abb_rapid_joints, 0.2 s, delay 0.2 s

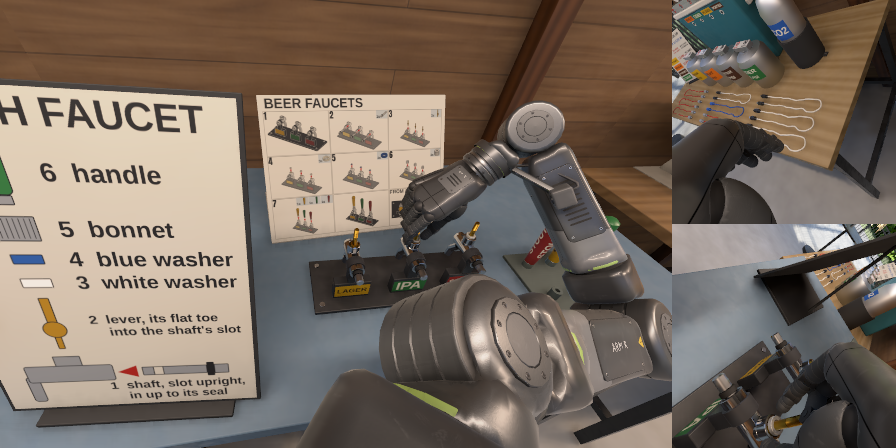R joints 125 141 -79 122 124 -104 -67, 121 -471 127, 20 -5 -98, 52 85 7, 13, tips 15 27 125, 15 66 126, 7 43 73, -10 40 64, -21 39 59. L joints 98 64 -37 131 92 -115 60, 339 269 271, 0 0 -100, -100 0 0, 96, tips 15 12 123, 21 -106 124, 4 -106 125, -13 -107 122, -28 -104 102. Torso joints 233. Base. Head -59 39. Camera 81 -74 468, 34 -67 -67, -85 -51 8
T_ROB_R: MoveAbsJ [125.5,140.9,-79.0,122.0,124.5,-104.5,-66.6], vmax, fine, tool0;
T_ROB_R: g_MoveTo 12.9;
T_ROB_R: Set_thumb [14.7,26.8,124.9];
T_ROB_R: Set_index [14.9,66.5,125.6];
T_ROB_R: Set_middle [6.7,43.1,72.5];
T_ROB_R: Set_ring [-10.2,40.5,63.9];
T_ROB_R: Set_little [-21.4,38.9,58.7];
T_ROB_L: MoveAbsJ [97.9,64.2,-37.5,130.7,92.2,-114.7,60.4], vmax, fine, tool0;
T_ROB_L: g_MoveTo 96.0;
T_ROB_L: Set_thumb [15.1,12.0,123.1];
T_ROB_L: Set_index [21.1,-105.7,124.2];
T_ROB_L: Set_middle [4.0,-106.2,125.3];
T_ROB_L: Set_ring [-12.5,-106.9,121.5];
T_ROB_L: Set_little [-28.1,-104.4,102.2];
Set_torso [232.9];
Set_base [0.0,0.0,0.0];
Set_head [-59.1,39.1];

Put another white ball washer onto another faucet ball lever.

T_ROB_R: MoveAbsJ [124.7,139.7,-77.2,121.4,125.7,-104.8,-65.4], vmax, fine, tool0;
T_ROB_R: g_MoveTo 12.7;
T_ROB_R: Set_thumb [14.9,26.9,124.9];
T_ROB_R: Set_index [14.7,66.3,125.6];
T_ROB_R: Set_middle [5.5,44.0,75.6];
T_ROB_R: Set_ring [-10.2,40.5,65.9];
T_ROB_R: Set_little [-21.3,39.1,59.3];
Set_base [-0.1,-0.2,0.0];
